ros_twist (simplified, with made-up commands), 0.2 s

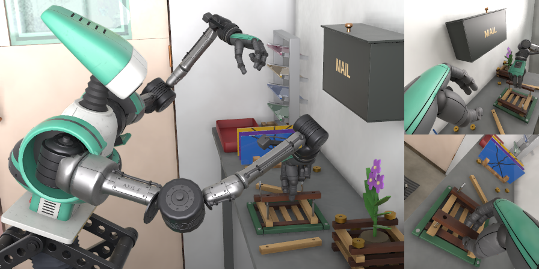R 623 -47 93, -2 0 -100, -17 99 0, 15, tips 15 33 124, 23 63 125, 6 63 125, -10 43 56, -22 41 51. L 522 315 352, 8 -57 -82, -86 37 -35, 32, tips 15 -23 125, 24 -70 126, 6 -70 126, -10 -40 66, -21 -39 60. Base. Camera 552 -1305 641, -11 95 -29, 99 10 -4

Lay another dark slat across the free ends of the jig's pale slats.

right_twist: {linear: {x: -0.004, y: -0.001, z: -0.009}, angular: {x: 0.00, y: 0.00, z: 0.00}}
right_gripper: {position: 0.000}
right_thumb: {thumb_x: 0.000, thumb_y: 0.000, thumb_z: 0.000}
right_index: {index_x: 0.000, index_y: 0.000, index_z: 0.000}
right_middle: {middle_x: 0.000, middle_y: 0.000, middle_z: 0.000}
right_ring: {ring_x: 0.000, ring_y: 0.000, ring_z: 0.000}
right_little: {little_x: 0.000, little_y: 0.000, little_z: 0.000}
left_twist: {linear: {x: 0.000, y: 0.000, z: 0.000}, angular: {x: 0.00, y: 0.00, z: 0.00}}
left_gripper: {position: 0.032}
left_thumb: {thumb_x: 0.000, thumb_y: 0.000, thumb_z: 0.000}
left_index: {index_x: 0.000, index_y: 0.000, index_z: 0.000}
left_middle: {middle_x: 0.000, middle_y: 0.000, middle_z: 0.000}
left_ring: {ring_x: 0.000, ring_y: 0.000, ring_z: 0.000}
left_little: {little_x: 0.000, little_y: 0.000, little_z: 0.000}
cmd_vel: {linear: {x: 0.000, y: 0.000}, angular: {z: 0.00}}
